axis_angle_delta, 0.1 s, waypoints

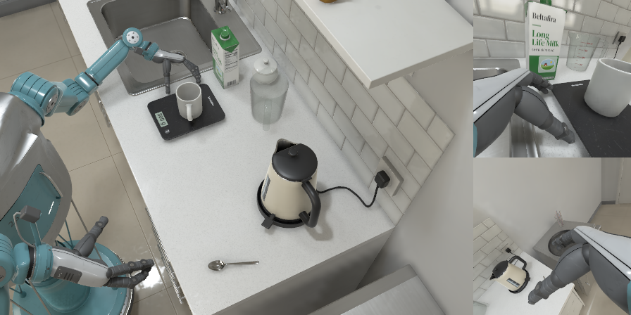R 517 -99 1358, 23 83 -50, 91 -37 -20, 96, tips 15 -12 123, 21 106 124, 4 106 125. L 288 625 935, 54 -54 -64, -74 -67 -6, 94, tips 15 8 124, 21 -101 125, 4 -101 125. Camera 825 -370 2197, -18 52 -84, 94 33 0

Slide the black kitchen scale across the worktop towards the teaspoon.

right position: 0.0 0.0 0.0
left position: 1.1 -1.3 -0.8; rotation: 0.25 0.72 0.65 0.2; gripper: 9.4; thumb: 0.0 0.0 0.0; index: 0.0 0.1 0.1
